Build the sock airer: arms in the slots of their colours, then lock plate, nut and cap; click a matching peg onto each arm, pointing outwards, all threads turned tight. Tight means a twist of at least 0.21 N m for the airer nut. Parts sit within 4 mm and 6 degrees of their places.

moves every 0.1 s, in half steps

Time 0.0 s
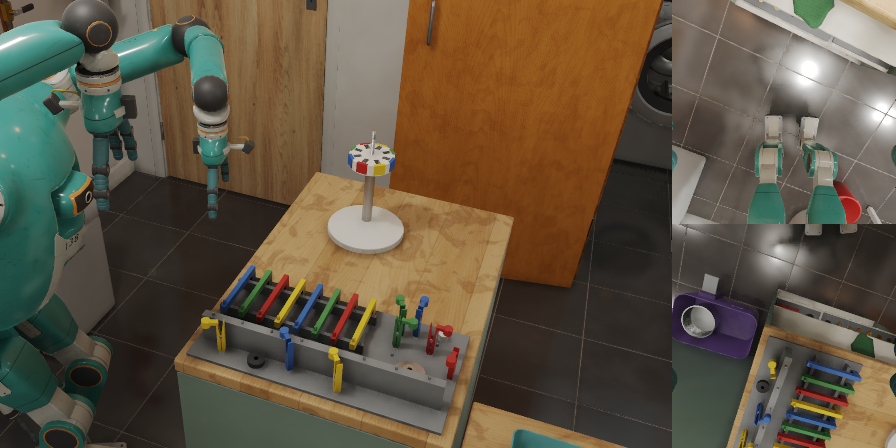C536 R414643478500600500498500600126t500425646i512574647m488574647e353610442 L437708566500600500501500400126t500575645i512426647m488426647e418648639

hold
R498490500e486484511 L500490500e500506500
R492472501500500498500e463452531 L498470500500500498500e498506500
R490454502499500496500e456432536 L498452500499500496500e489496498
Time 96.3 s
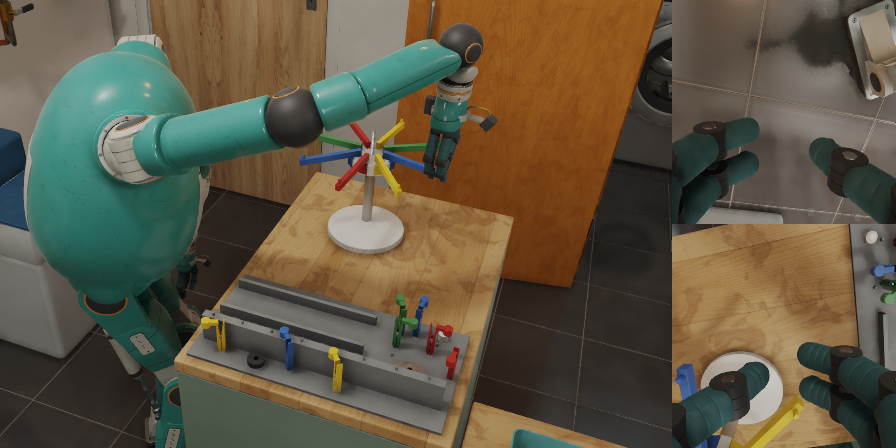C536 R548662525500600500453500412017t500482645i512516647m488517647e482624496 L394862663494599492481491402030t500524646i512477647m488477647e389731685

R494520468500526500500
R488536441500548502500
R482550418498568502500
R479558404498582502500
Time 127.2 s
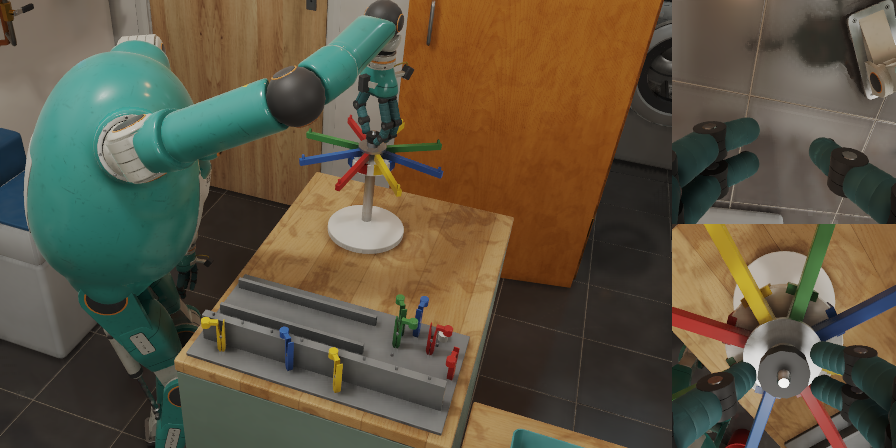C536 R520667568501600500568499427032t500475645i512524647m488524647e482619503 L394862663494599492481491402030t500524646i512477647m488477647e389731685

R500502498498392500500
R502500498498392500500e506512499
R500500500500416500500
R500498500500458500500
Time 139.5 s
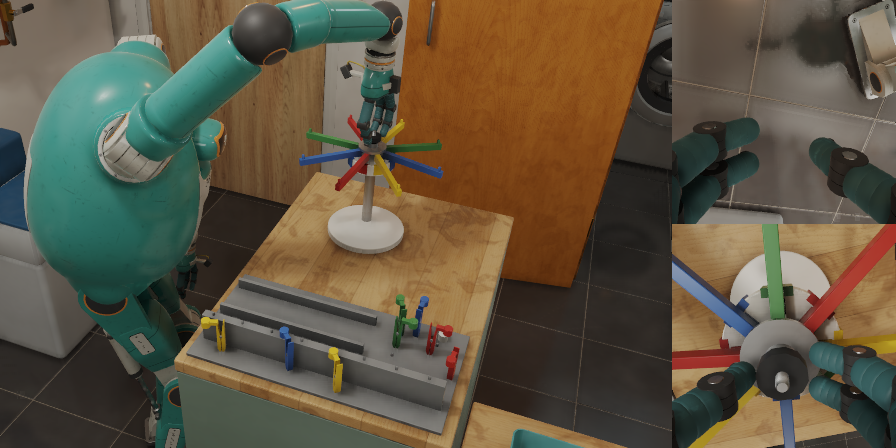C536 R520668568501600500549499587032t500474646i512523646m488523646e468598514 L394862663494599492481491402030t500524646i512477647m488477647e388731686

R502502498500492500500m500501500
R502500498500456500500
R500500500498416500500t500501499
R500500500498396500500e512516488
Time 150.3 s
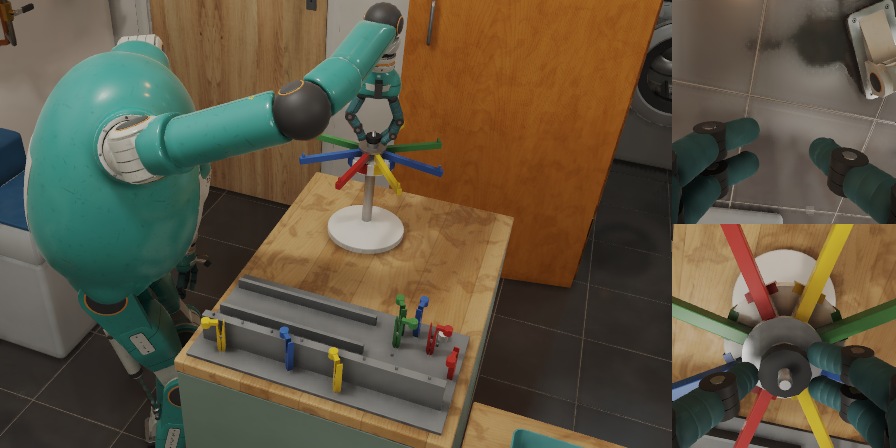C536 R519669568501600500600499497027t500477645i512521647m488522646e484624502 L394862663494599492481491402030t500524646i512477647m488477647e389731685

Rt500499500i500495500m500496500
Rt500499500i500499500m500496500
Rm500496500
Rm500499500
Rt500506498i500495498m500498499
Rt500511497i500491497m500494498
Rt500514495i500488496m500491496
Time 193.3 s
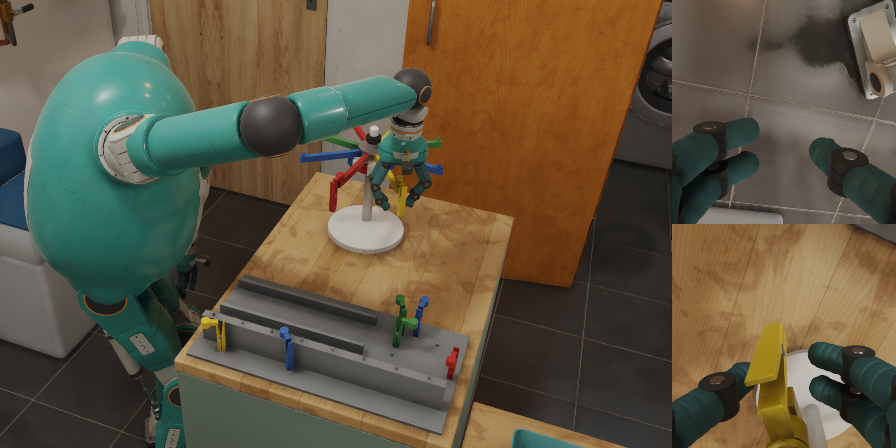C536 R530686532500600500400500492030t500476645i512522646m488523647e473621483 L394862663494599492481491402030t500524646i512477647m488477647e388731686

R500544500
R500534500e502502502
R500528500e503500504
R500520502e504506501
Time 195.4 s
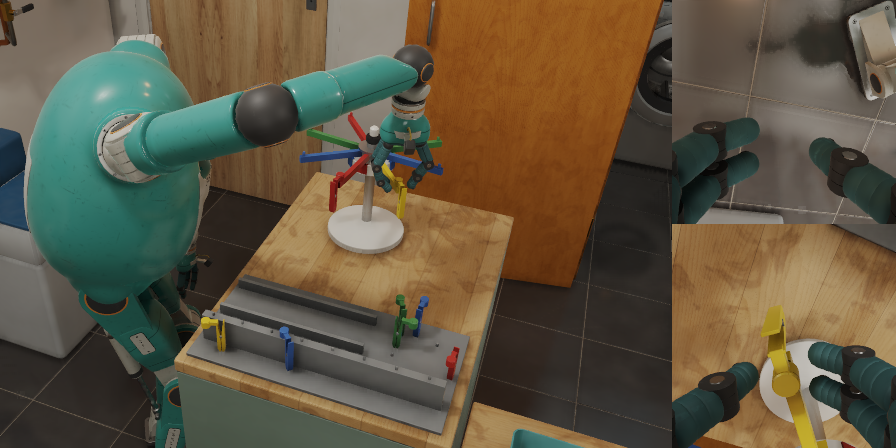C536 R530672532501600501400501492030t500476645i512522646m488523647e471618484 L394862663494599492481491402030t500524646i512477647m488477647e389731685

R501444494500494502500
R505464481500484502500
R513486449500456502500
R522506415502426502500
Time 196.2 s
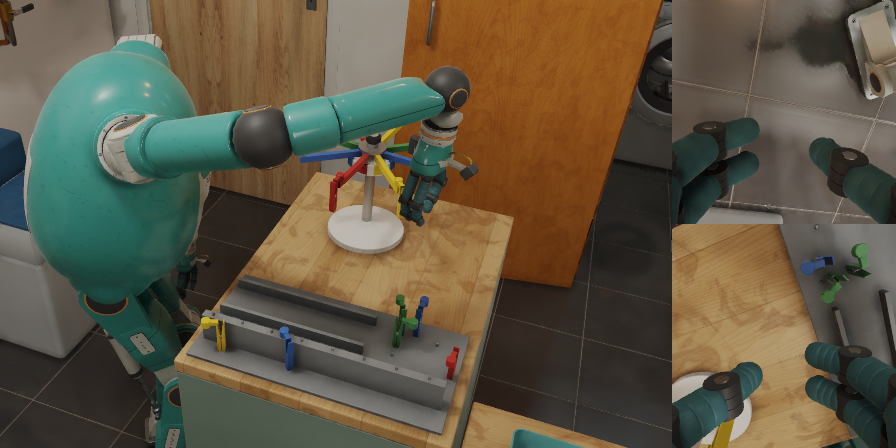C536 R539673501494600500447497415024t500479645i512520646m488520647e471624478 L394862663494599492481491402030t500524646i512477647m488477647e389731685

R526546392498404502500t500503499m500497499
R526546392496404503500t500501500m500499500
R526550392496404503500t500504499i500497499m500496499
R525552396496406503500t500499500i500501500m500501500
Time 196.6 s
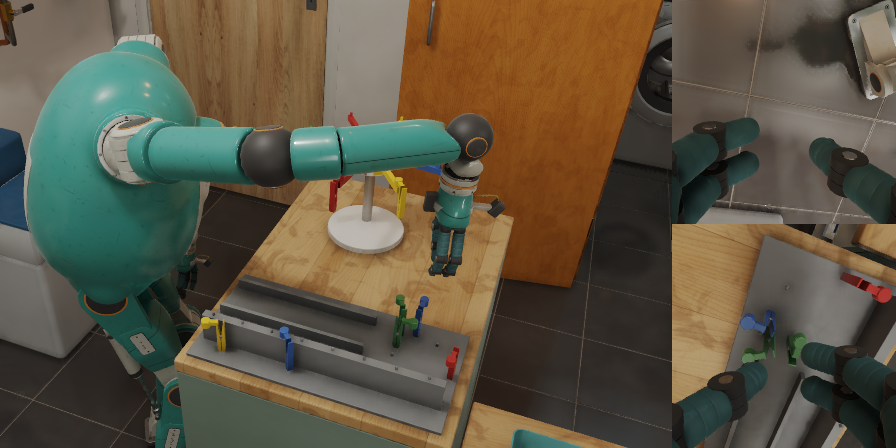C536 R545683478493600494514495401018t500482645i512518646m488517646e474631477 L394862663494599492481491402030t500524646i512477647m488477647e389731685

R525556398494408501500t500504499i500497499m500497499
R524556404494412499500t500499501i500500501m500501501
R518554420496426501500t500499501i500500501
R513548437496444501500
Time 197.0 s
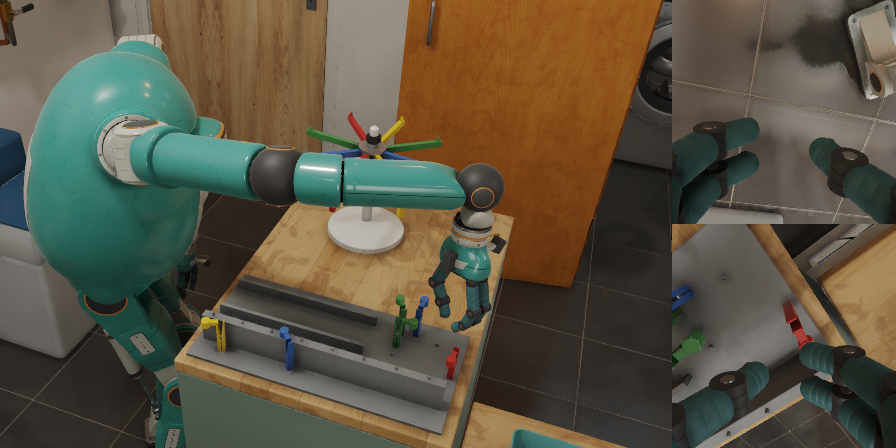C536 R549695459497599488566493425019t500482645i512518647m488517647e477639477 L394862663494599492481491402030t500524646i512477647m488477647e389731685

R510538462498464498500m500501500
R505526483498482498500
R503514493
R500506498500498500500
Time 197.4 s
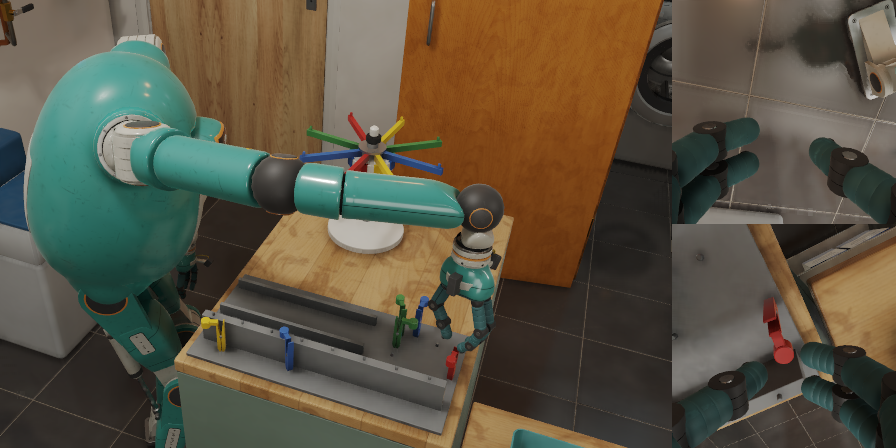C536 R551700455499599487574492434019t500481646i512518647m488518647e477643477 L394862663494599492481491402030t500524646i512477647m488477647e389731685

hold
hold
hold
hold
R500516498
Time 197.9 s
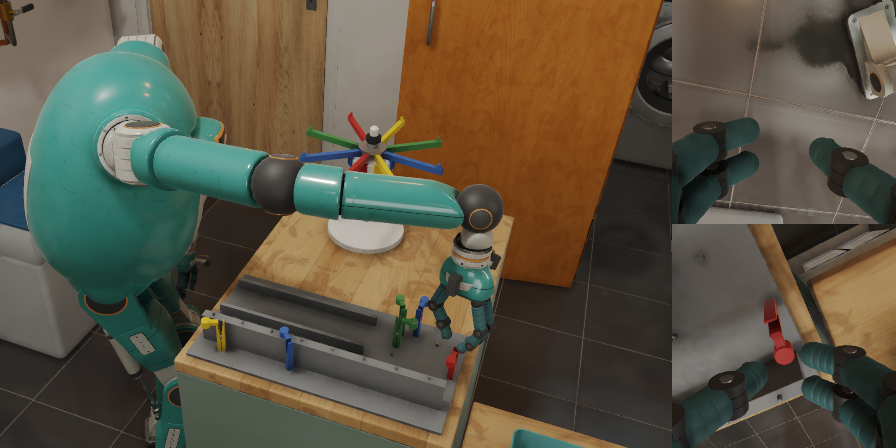C536 R551700455499599487575492434020t500481646i512518647m488518647e477643476 L394862663494599492481491402030t500524646i512477647m488477647e389731685

R499532496500502500500
R499540494
R497538494t500504500i500495500m500496500
R499528496t500505500m500495500
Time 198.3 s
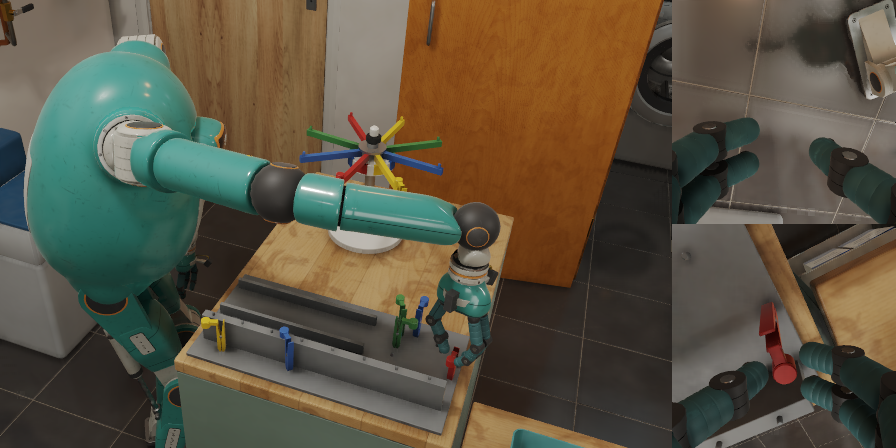C536 R550708454499599487574493433016t500483646i512516647m488517647e477646475 L394862663494599492481491402030t500524646i512477647m488477647e389731685

R500518498t500505500i500494500m500495500
R500508500t500505500i500494500m500495500
Rt500501500i500494500m500499500
Ri500494500
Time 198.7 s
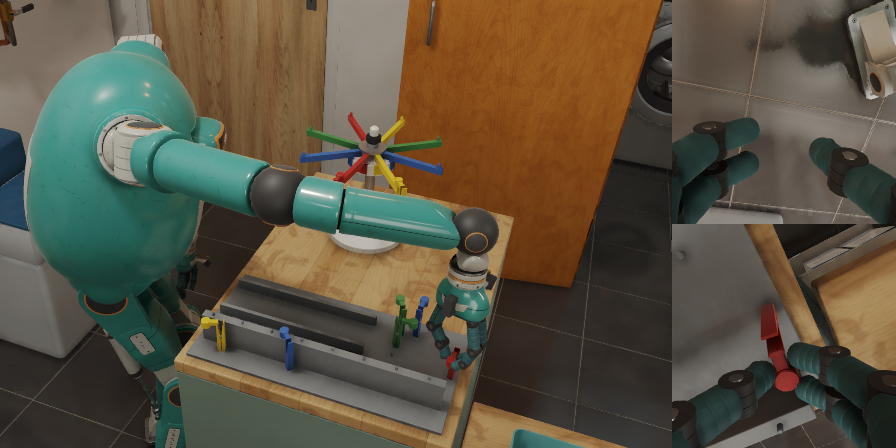C536 R550709454499599487574492433008t500486646i512509647m488514647e477647475 L394862663494599492481491402030t500524646i512477647m488477647e389731685

Rt500499500i500494500
Rt500508497i500495498m500494498
Rt500520490i500488493m500484493
Rt500525487i500485491m500480491
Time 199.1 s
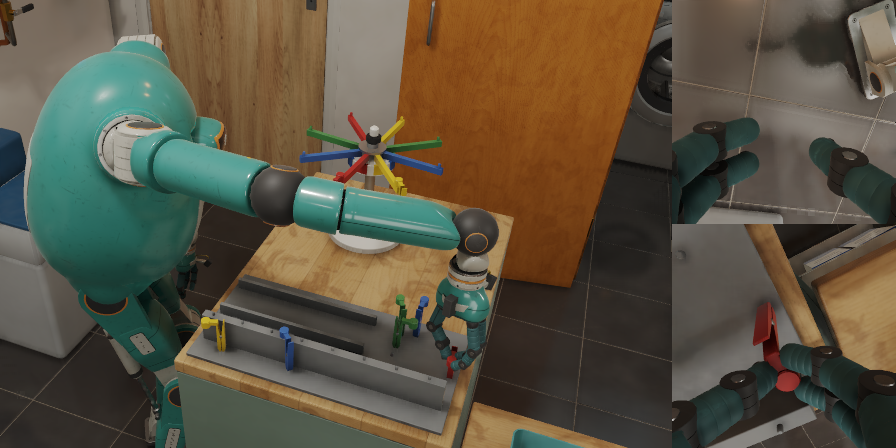C536 R550709454499599487574492433003t500489645i512505646m488513647e477647475 L394862663494599492481491402030t500524646i512477647m488477647e389731685

hold
Rt500521489m500480491
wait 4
R500498498
hold
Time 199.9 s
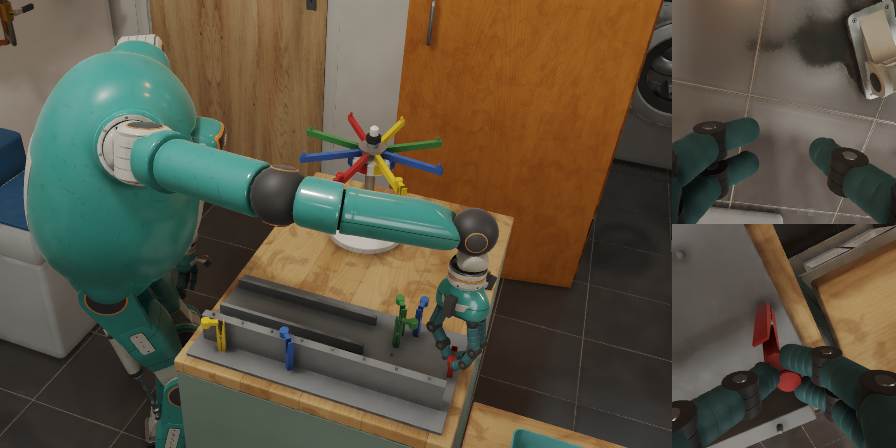C536 R550709454499599487574492433003t500489644i512505645m488513647e477647475 L394862663494599492481491402030t500524646i512477647m488477647e389731685

hold
hold
R500484502495500495500e486478488
R497466507492500487500e464460470
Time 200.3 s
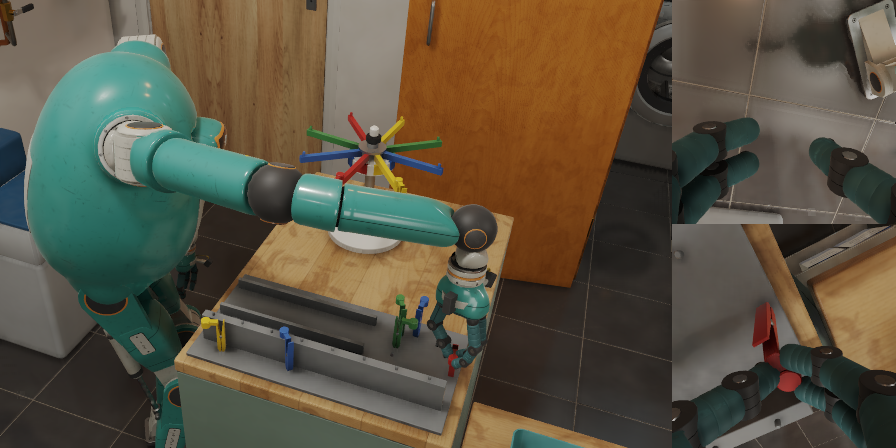C536 R550707454501599485574489434003t500489644i512505645m488513647e476645474 L394862663494599492481491402030t500524646i512477647m488477647e389731685

R493450517490500479500e439450456
R489442528487498472500
R485438539487496470500
R480430560486494468500
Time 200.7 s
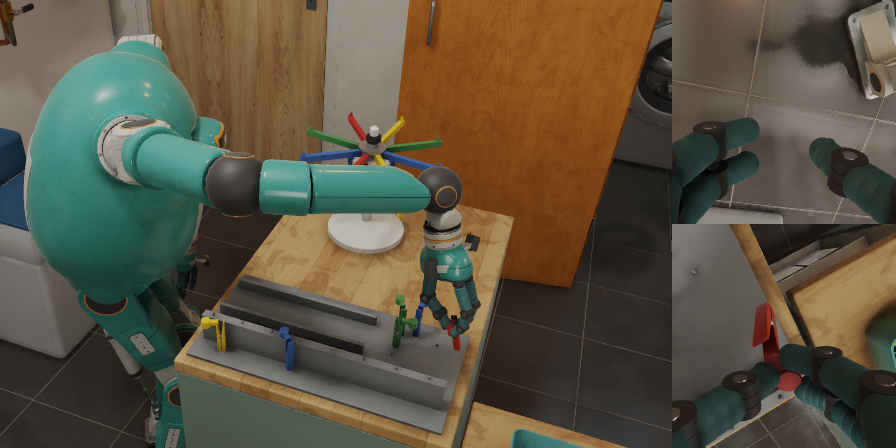C536 R548694461522595477571468437003t500489644i512505645m488513647e462635464 L394862663494599492481491402030t500524646i512477647m488477647e389731685

R477424579486492468500
R473424590491490471500
R471430592494490477500
R472434596497490480500t500522488m500478490
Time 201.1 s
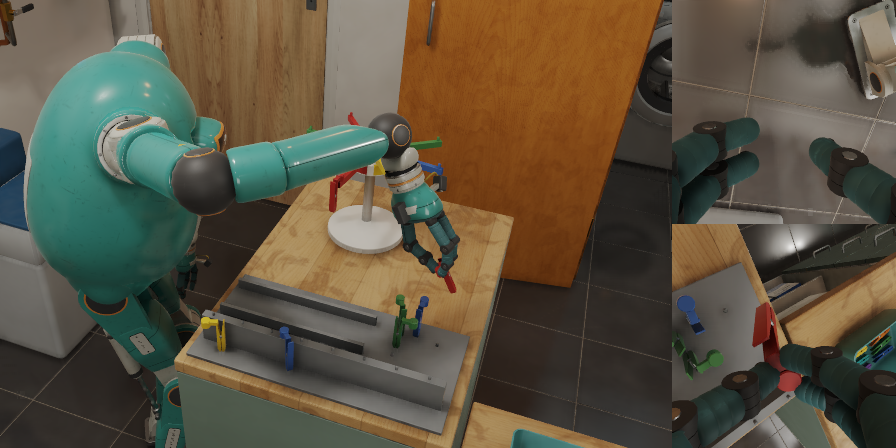C536 R542678479544586473566449444003t500489644i512505645m488513647e452631458 L394862663494599492481491402030t500524646i512477647m488477647e389731685

R472438598499490482500t500525486i500483491m500475488
R472442598502490486500t500521489i500487493m500479490
R473444600502488487500e507476515
R471446602504488489500e514474520
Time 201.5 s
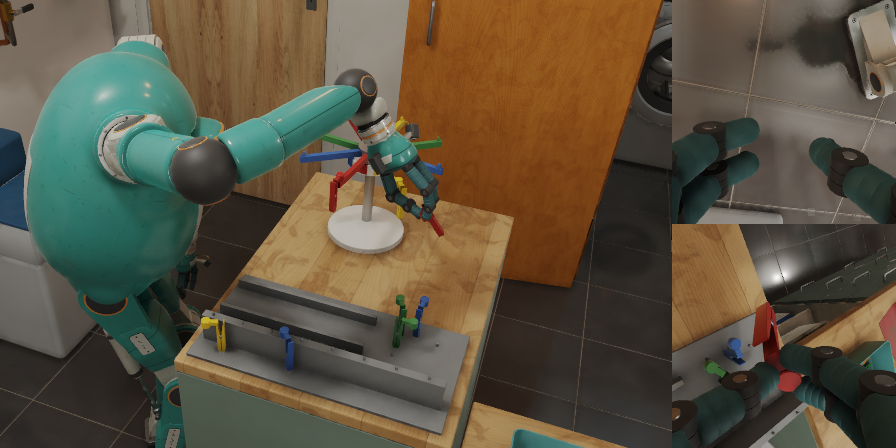C536 R536665501555580478564442449003t500489644i512505645m488513647e451628459 L394862663494599492481491402030t500524646i512477647m488477647e389731685

R471448602505488491500e518474523
R471450602507488495500e521472527
R472452604510486496500e524470532
R472456604510486498500e529470540
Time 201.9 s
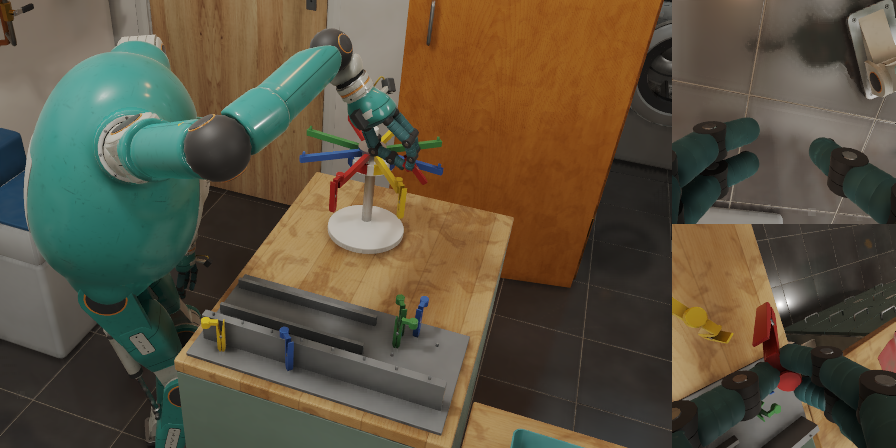C536 R529654523560579488566442452003t500489644i512505645m488513647e456622465 L394862663494599492481491402030t500524646i512477647m488477647e389731685

R472456606508486501500e530466543
R472460606509486505500e531466547
R472464608511486506500e529466552
R472468608510484508500
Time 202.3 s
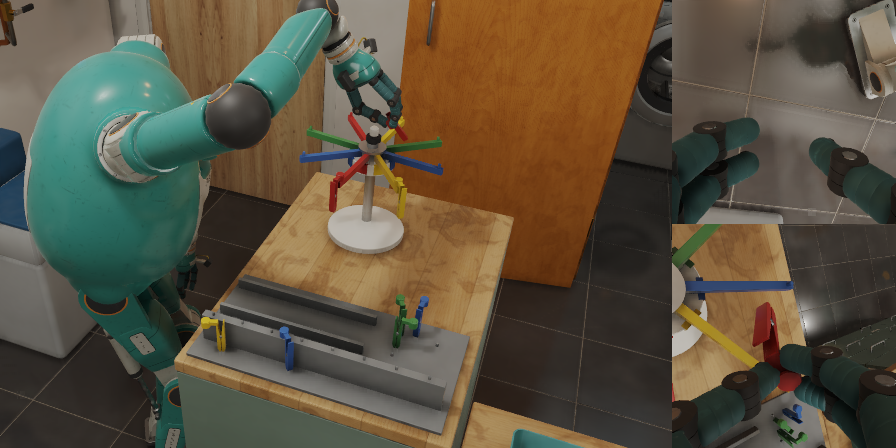C536 R522646546558581499572448455003t500489644i512505645m488513647e462614476 L394862663494599492481491402030t500524646i512477647m488477647e389731685

R473466610508484511500
R471472611507486515500
R471478613505486517500e531468586
R471484613502486522500e528470593
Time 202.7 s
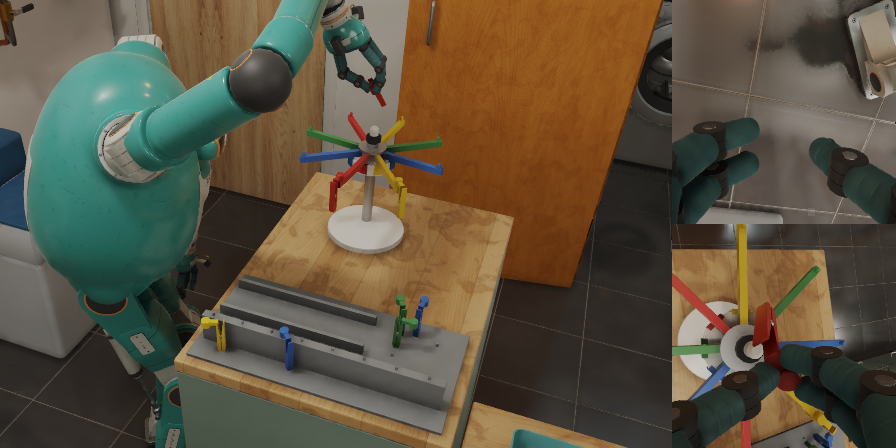C536 R515641570548587508582458462003t500489644i512505645m488513647e469608492 L394862663494599492481491402030t500524646i512477647m488477647e389731685

R473492614498486525500
R473504614493486530500
R475520612488488535500
R479546599479490540500
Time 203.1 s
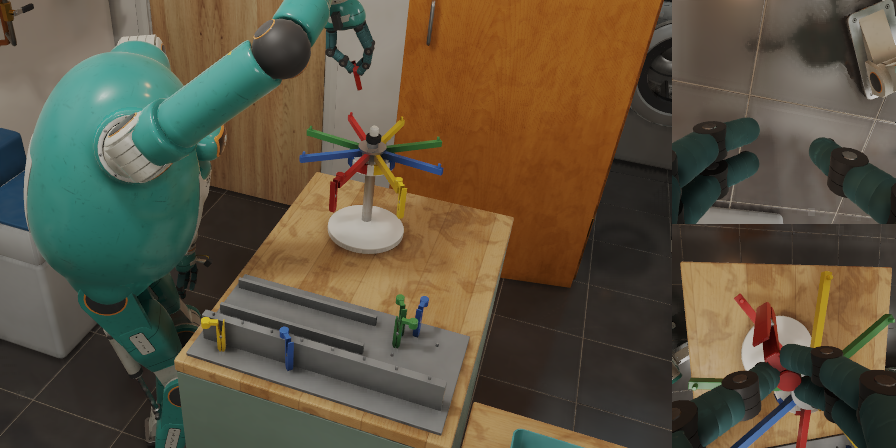C536 R508643594525597504593477472003t500489644i512505645m488513647e475605517 L394862663494599492481491402030t500524646i512477647m488477647e389731686

R485568580473490543500
R494578548476494537500
R498570521484498523500
R501550504492500510500i500488494m500478489
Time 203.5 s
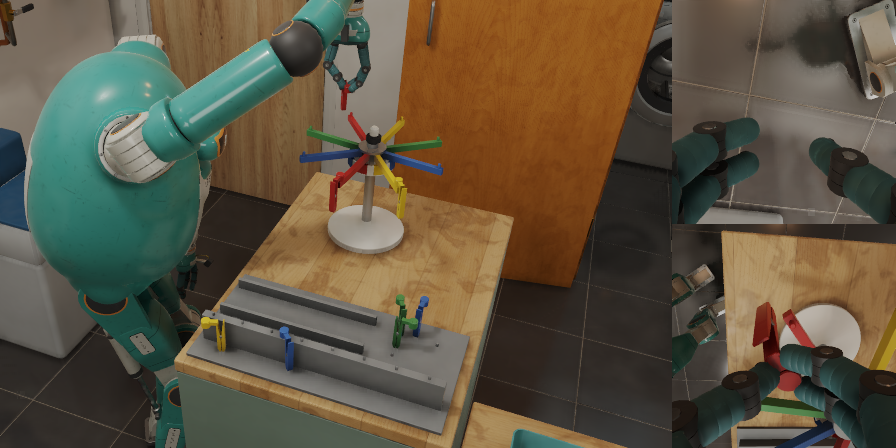C536 R506659603503599488597495478003t500489644i512505645m488513647e480613539 L394862663494599492481491402030t500524646i512477647m488477647e389731686

R500530500e505508503
R500514500e499498496
hold
hold
hold
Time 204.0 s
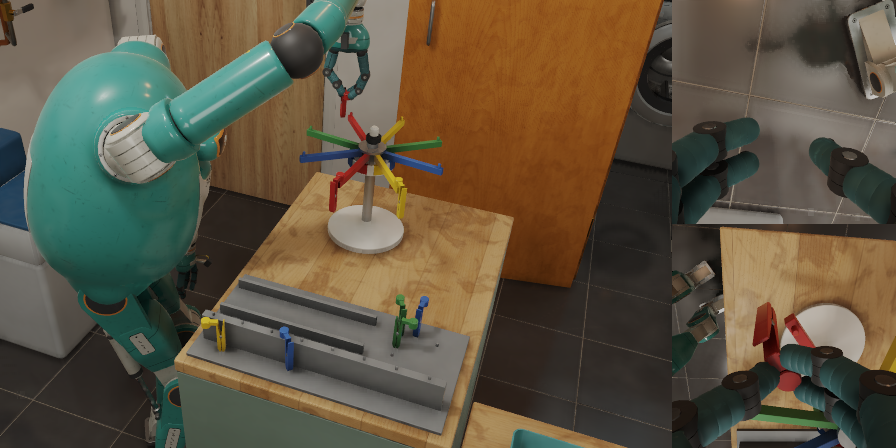C536 R506661603503599488597495478003t500489644i512505645m488513646e481614539 L394862663494599492481491402030t500524646i512477647m488477647e389731686

R511508506498494498500
R520520511495490497500
R516530509496492499500
R507530503498498498500
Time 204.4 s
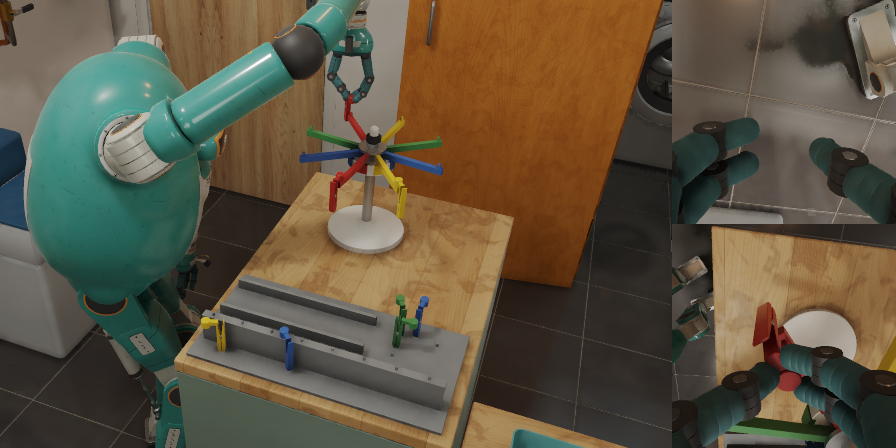C536 R509665604504599485598493483003t500489644i512505645m488513646e481617542 L394862663494599492481491402030t500524646i512477647m488477647e388731686

R500528500
R500522500
R502518500
R502514500
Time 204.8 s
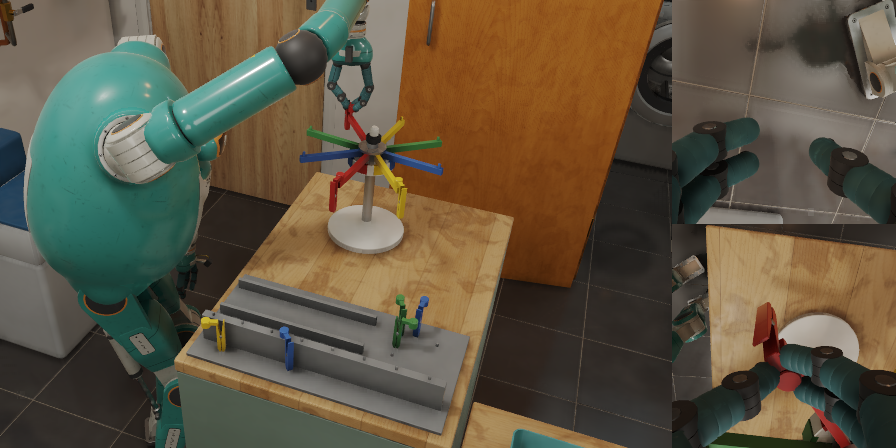C536 R509670604505599485598492483003t500489644i512505645m488513646e483618542 L394862663494599492481491402030t500524646i512477647m488477647e389731686

R500510500
R500508500
R500508500t500523487i500486493m500476488
Rt500526485i500483492m500473486
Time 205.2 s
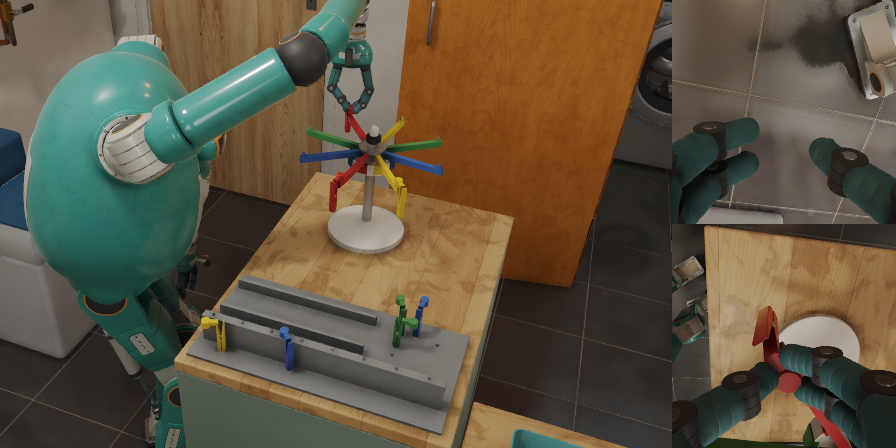C536 R509671604505599485598492483002t500490644i512505645m488512646e483619541 L394862663494599492481491402030t500524646i512477647m488477647e389731686

Rt500529483i500481490m500472485
Rt500528483
R500506498502500502500
R501514496514506502500
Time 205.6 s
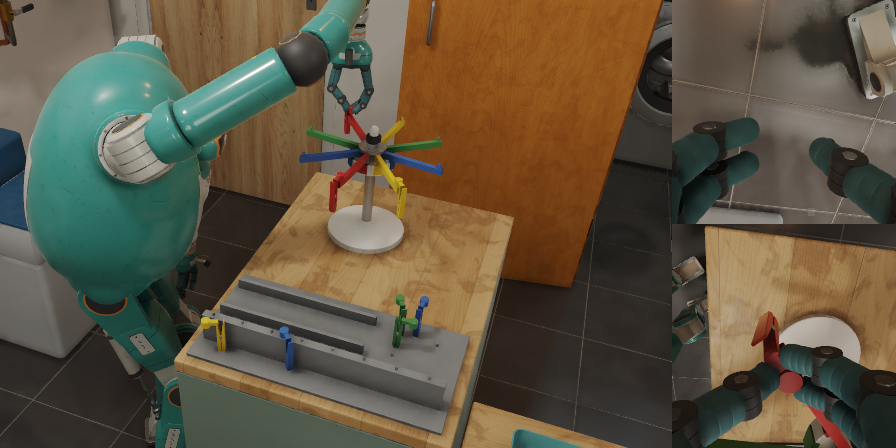C536 R509671604505599486598493483001t500490644i512505645m488513646e483619541 L393862663494599492481491402030t500524646i512477647m488477647e388731686

R501520496525510502500
R501526496518508501500
R502532498t500528483i500479488m500474488
hold
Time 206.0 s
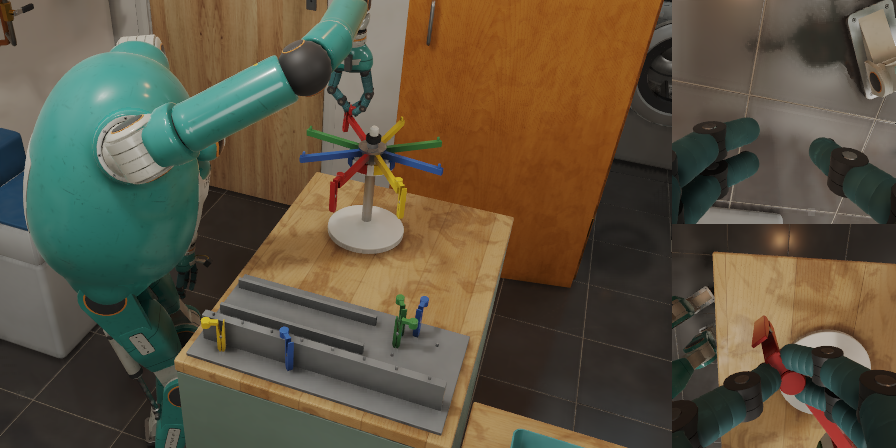C536 R509672604505600498597495477001t500491643i512506645m488513646e485620533 L393862663494599492481491402030t500524646i512477647m488477647e389731685

R502530498
hold
hold
R500518498503506491500t500521488i500478488m500473487
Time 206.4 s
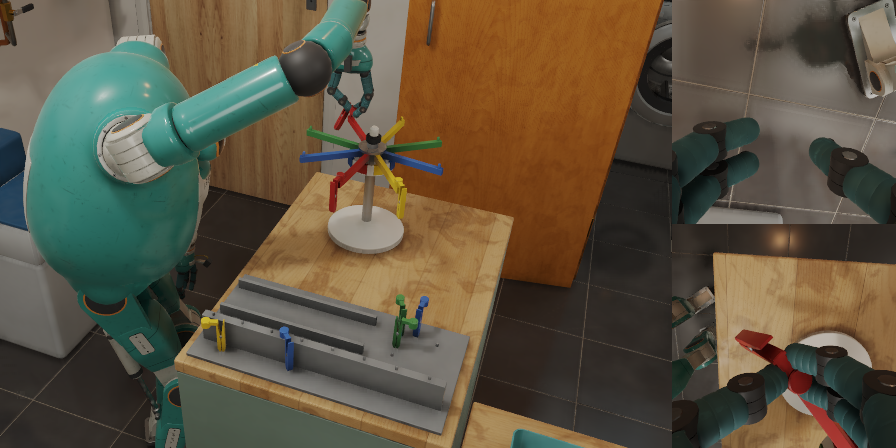C536 R509672604505600498597495477000t500495640i512508646m488516648e485620533 L393862663494599492481491402030t500524646i512477647m488477647e388731685

R498510498504510479500t500516493i500481491m500477490
R497500496506510475500t500513495i500483492m500479491
R498498498504508477500t500509497i500488495m500485494
R500498498504506487500t500504498i500496499m500495499
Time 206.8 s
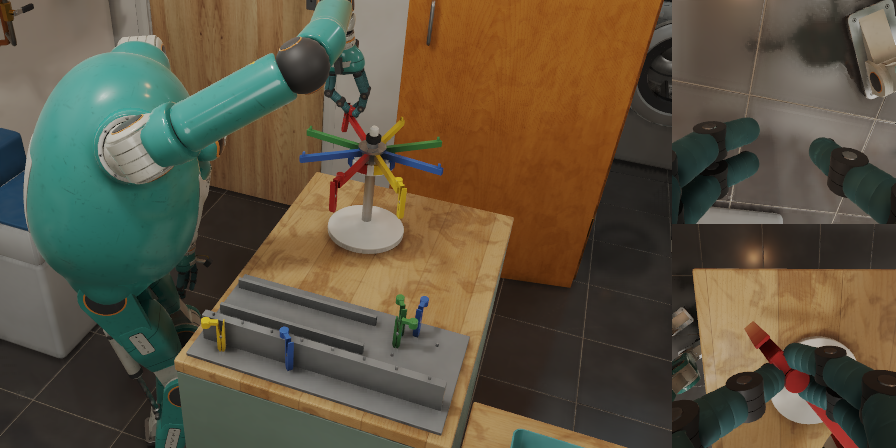C536 R508672604520598502594481471001t500492643i512508646m488515648e483616529 L394862663494599492481491402030t500524646i512477647m488477647e388731686

Rt500502498i500501500m500501500
Rt500500498i500503500m500503500
Rt500499498i500504499m500504499
Rt500497499i500505500m500504499
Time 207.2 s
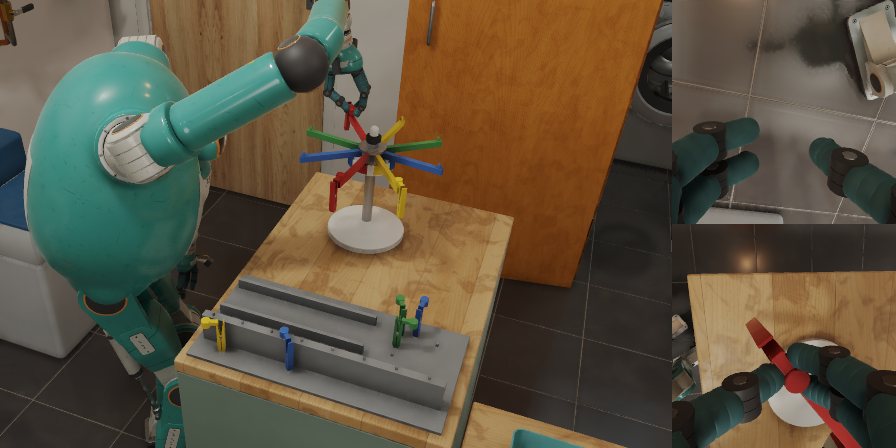C536 R508672604522598502593480469006t500491641i512510646m488518648e483616528 L394862663494599492481491402030t500524646i512477647m488477647e389731686

Rt500491502i500510500
Rt500487504i500510500m500501499
Rt500491503i500506500m500499499
Rt500496502i500502500
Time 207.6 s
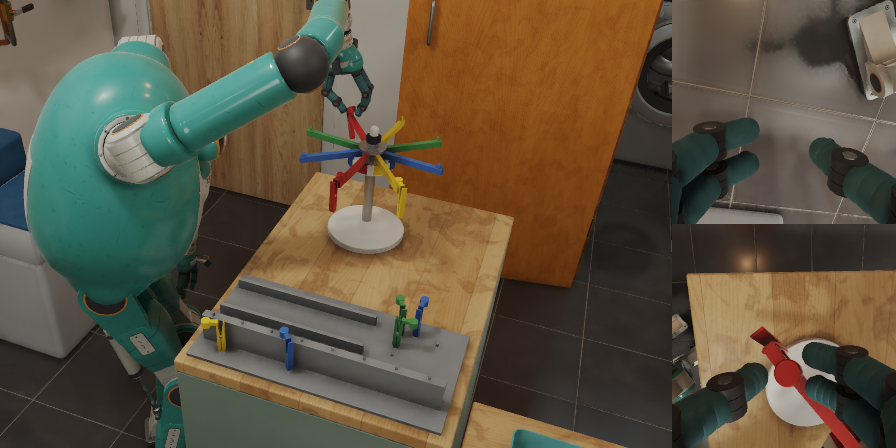C536 R508672604522598502593480469022t500480644i512520646m488520647e483616528 L394862663494599492481491402030t500524646i512477647m488477647e389731686

Rt500500501i500499500
hold
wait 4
R503500506472498503500
R504500511446494505500
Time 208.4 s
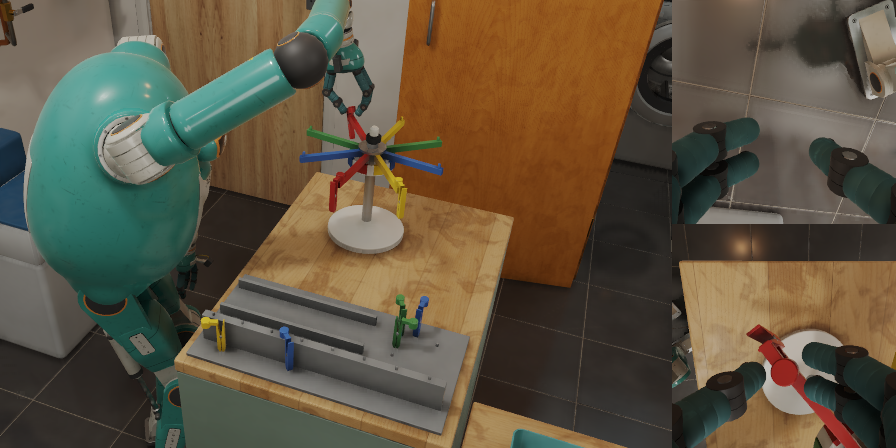C536 R509672604521597490593477473022t500480645i512519646m488520647e483616533 L394862663494599492481491402030t500524646i512477647m488477647e389731686

R501502520434492505500e467504646
R499502516436494505500t500503500i500497500m500496500e452506644
R498498511452496504500t500504500i500496500m500495500e453506612
R499502504470498503500t500504500i500496500m500495500e466508571
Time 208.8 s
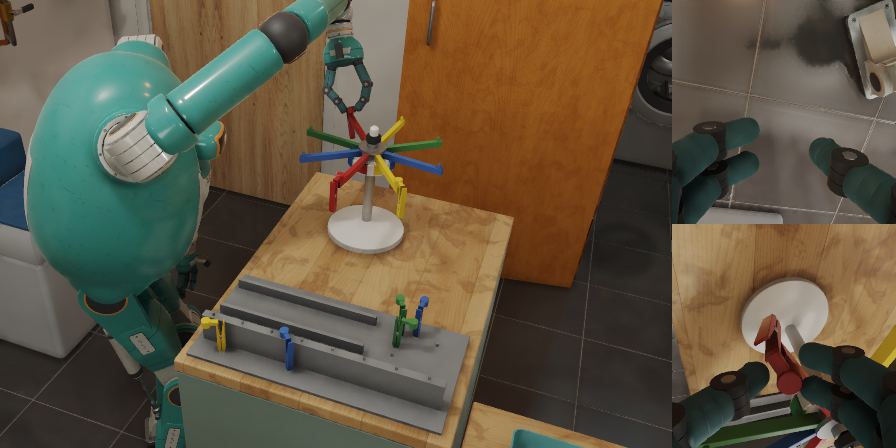C536 R509672606519586453595472487016t500483645i512516646m488517647e474617561 L393862663494599492481491402030t500524646i512477647m488477647e389731685

R502498502486498500500t500504500i500496500m500495500
Rt500504500i500496500m500499500
Rt500504500i500496500m500501500
Rt500499500i500496500
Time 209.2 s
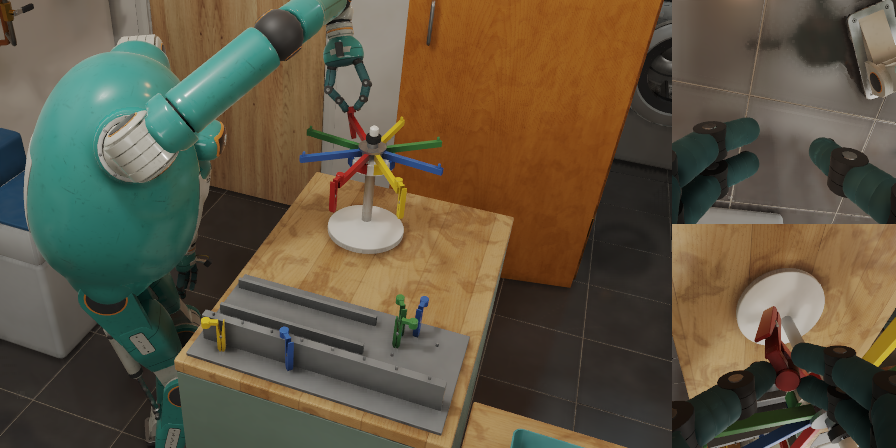C536 R509671606520584450595471489010t500487645i512512646m488516647e471618565 L394862663494599492481491402030t500524646i512477647m488477647e389731685

Ri500496500
Ri500496500
Ri500496500
Ri500496500
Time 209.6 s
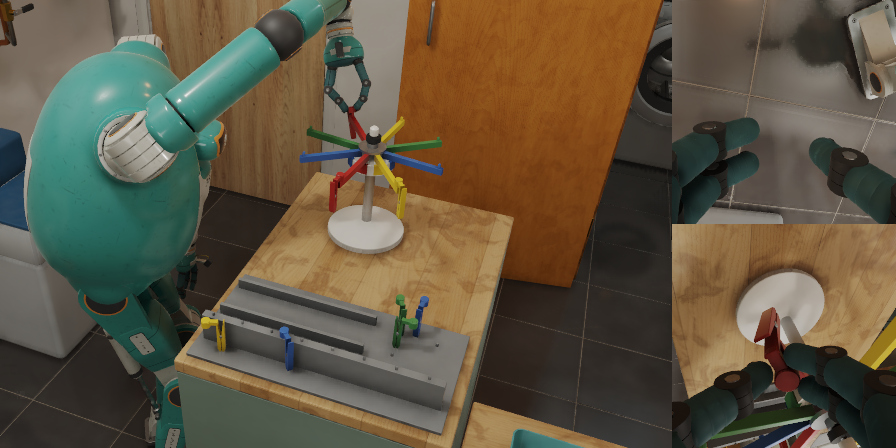C536 R509671606520584450595471489010t500485645i512508646m488516647e471618565 L394862663494599492481491402030t500524646i512477647m488477647e389731685

Rt500501500i500500499m500499500
Rt500513495i500492496m500489496
Rt500504500i500497500m500495500
Rt500502499i500499500m500497499
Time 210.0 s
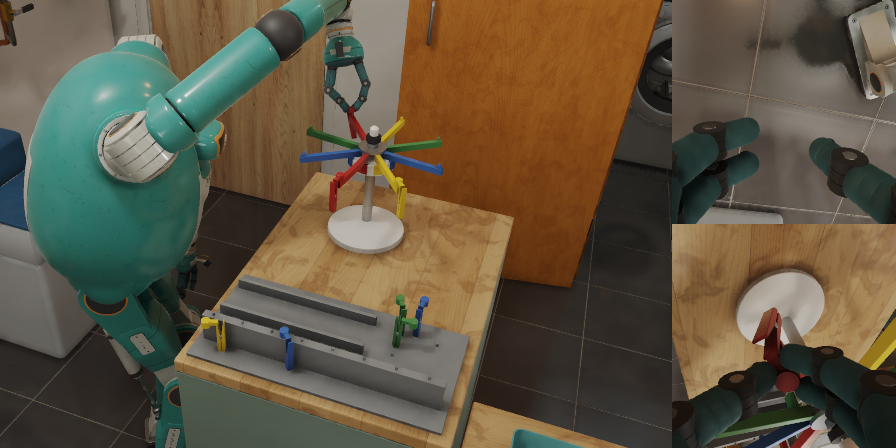C536 R509671606520584450595471489006t500487645i512506646m488514647e471618565 L394862663494599492481491402030t500524646i512477647m488477647e389731685

Rt500513494i500490496m500488496
Rt500526485i500481489m500479489
Rt500530482i500478487m500476488
Rt500528483m500476488
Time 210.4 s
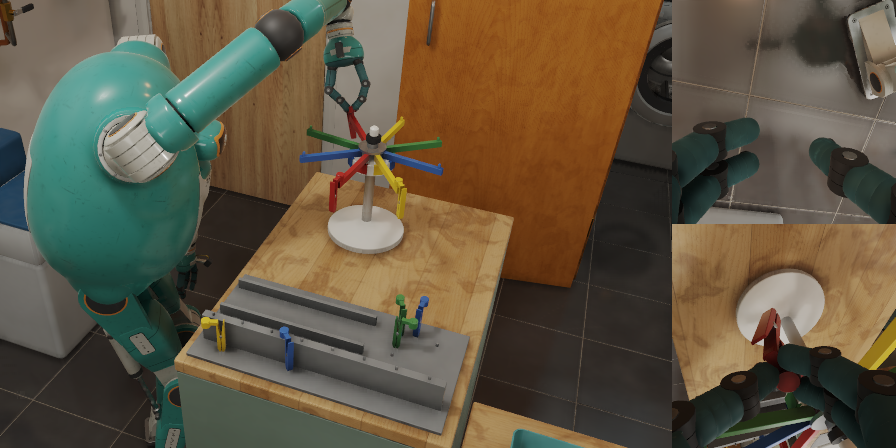C536 R509672606520584450595471489002t500489644i512504645m488513646e471618565 L394862663494599492481491402030t500524646i512477647m488477647e389731685

Rt500528483i500478488m500476488
hold
R500496498i500478487
R500490498e492490501
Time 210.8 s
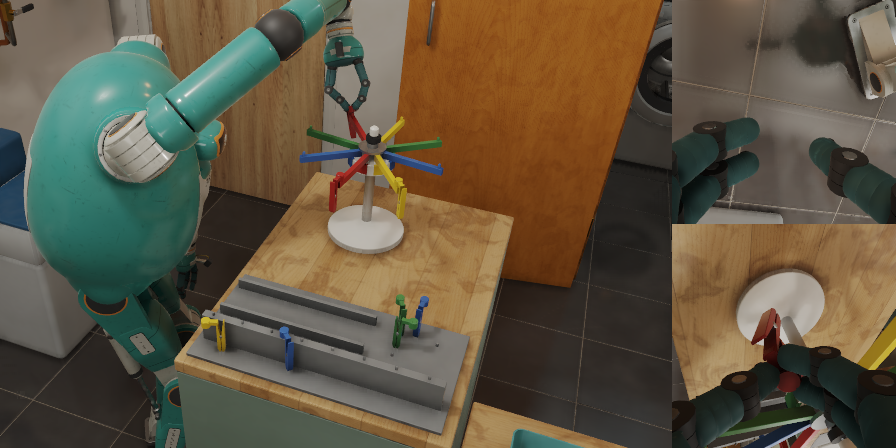C536 R509671606520584450595471489002t500489644i512504645m488513646e471617565 L394862663494599492481491402030t500524646i512477647m488477647e389731685

R500484500e486486502
R500478500e483484509
R500472500e479482510
R500462498e479480506
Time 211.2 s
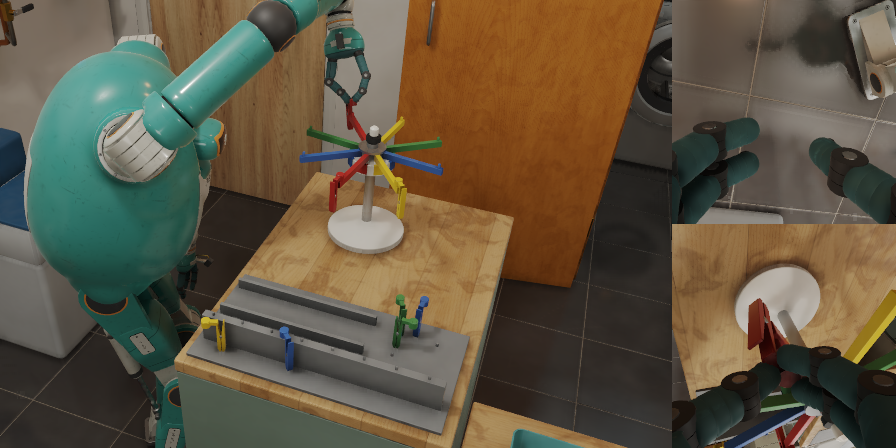C536 R509666606520584450595471489001t500490644i512504645m488510645e468614566 L394862663494599492481491402030t500524646i512477647m488477647e389731685

R498444498503500495500e478472500
R498424500510500488500
R497434496526498477500
R497468492539498469500i500476486m500481490
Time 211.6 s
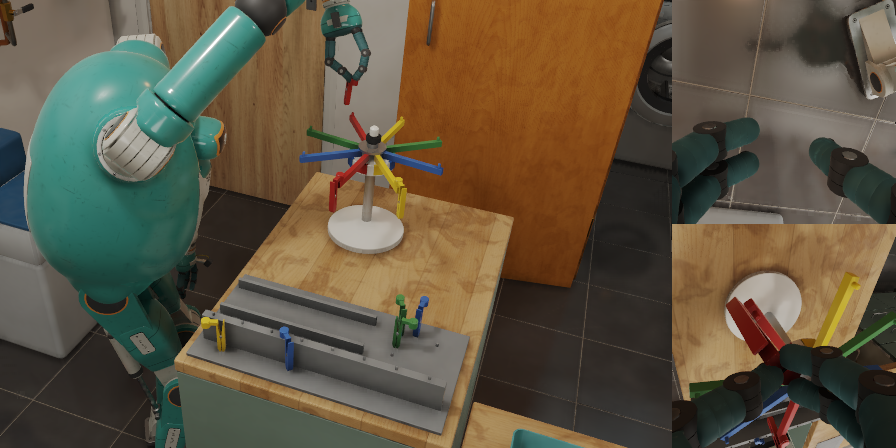C536 R509653606530587462591462485000t500491643i512505646m488509645e464605561 L393862663494599492481491402030t500524646i512477647m488477647e389731685

R494480489549498465500
R491494485563490479500
R489508482569480500500
R493518481541484537500
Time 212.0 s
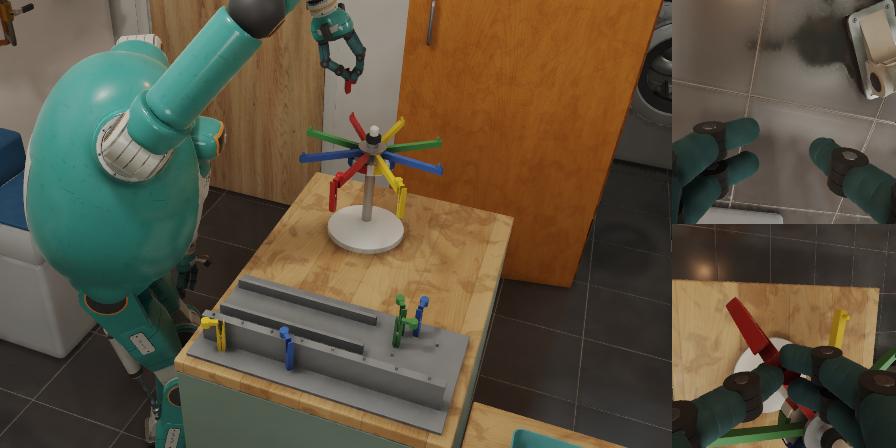C536 R507653604538592505590464475000t500491643i512505646m488509645e465594531 L394862663494599492481491402030t500524646i512477647m488477647e389731685

R500522488505488564500t500525485i500475485
R504526501487492563500
R503526506481496544500
R500522502488498522500
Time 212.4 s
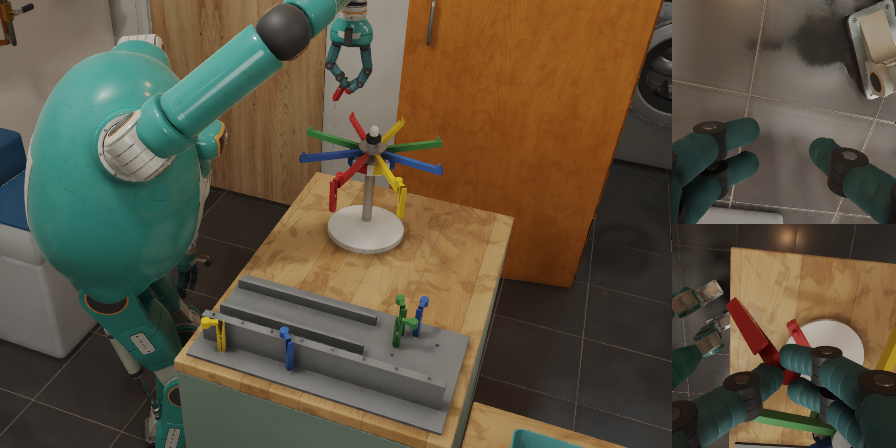C536 R507658603500600496598499480000t500491643i512505646m488509645e475605536 L394862663494599492481491402030t500524646i512477647m488477647e389731685

R498520498495500507500
R499514496
hold
Ri500474484
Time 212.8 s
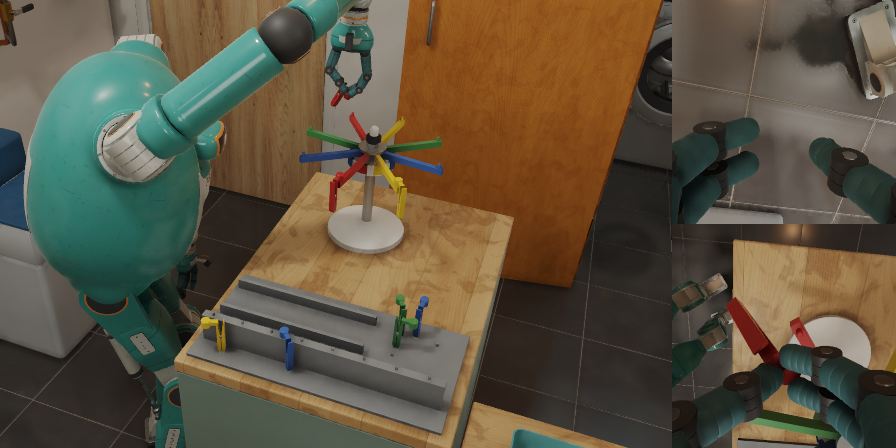C536 R507660603499600495598500480000t500491643i512505646m488509645e476607537 L394862663494599492481491402030t500524646i512477647m488477647e389731685

hold
R500500500502500498500
R500500500507500491500
R498498498514500477500
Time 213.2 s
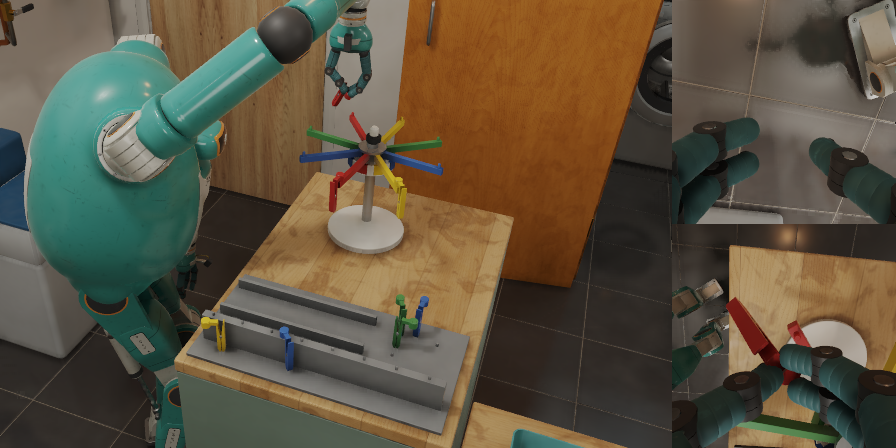C536 R507661603504600499598496480000t500491643i512505646m488509645e476606535 L394862663494599492481491402030t500524646i512477647m488477647e389731685

R495496497521504458500
R491496497524508441500
R488492500509518435500e438438482
R485486505485530440500
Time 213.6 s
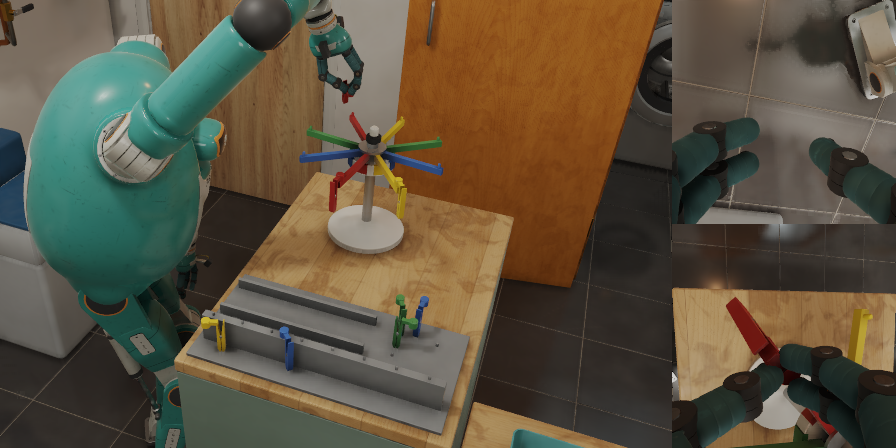C536 R506659602545589506586459470000t500491643i512505646m488509645e467596525 L393862663494599492481491402030t500524646i512477647m488477647e389731685

R492484510460528470500
R498484511443520508500t500524486i500473483
R503500506445512532500
R501514504459506534500
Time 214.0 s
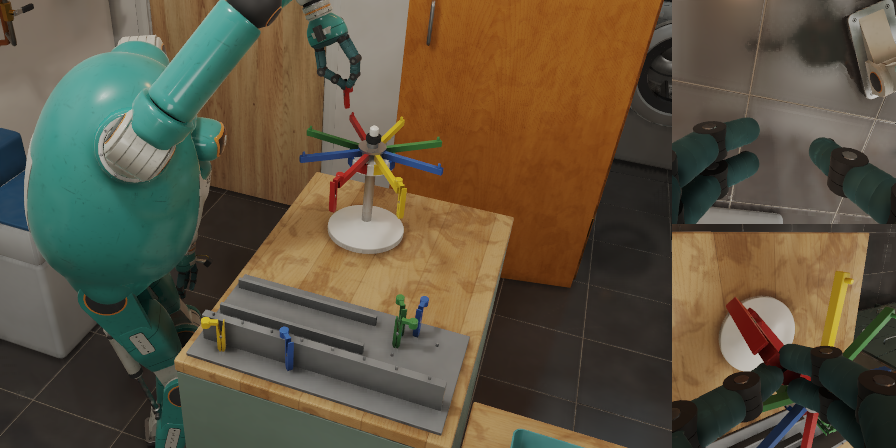C536 R506657603540586468585452476000t500491643i512505646m488509645e462596547 L394862663494599492481491402030t500524646i512477647m488477647e388731686

R500520502478502524500
R500522500490500510500
R500516498
R500508500
